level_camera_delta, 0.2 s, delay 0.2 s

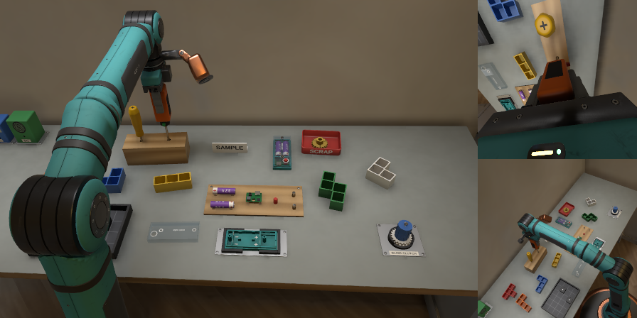R -256 642 932, 0 100 0, -1 0 100, 42. Base. Camera 846, -4 68 73, 100 5 0

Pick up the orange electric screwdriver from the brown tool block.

R503446498500500500490 B500500500
